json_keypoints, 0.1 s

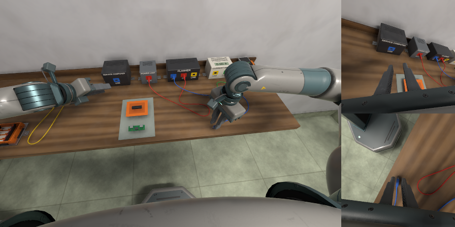R 420 -233 40, 0 0 -100, 94 35 0, 20. L 602 240 120, 71 -35 -61, 1 -86 50, 30. Base. Camera 126 -7 567, 57 -6 -82, -10 -100 0
{"right": {"points": [419.7, -232.7, 159.6, 401.3, -239.7, 39.5, 438.3, -225.9, 39.6]}, "left": {"points": [516.5, 281.8, 193.9, 602.1, 218.7, 132.9, 601.6, 261.7, 108.0]}, "base": [0.0, 0.0, 0.000]}

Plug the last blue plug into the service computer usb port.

{"right": {"points": [417.6, -229.1, 138.8, 399.5, -236.1, 18.7, 436.6, -222.3, 18.9]}, "left": {"points": [516.6, 281.9, 193.8, 602.2, 218.7, 133.0, 601.7, 261.7, 108.0]}, "base": [-0.1, 0.0, 0.000]}
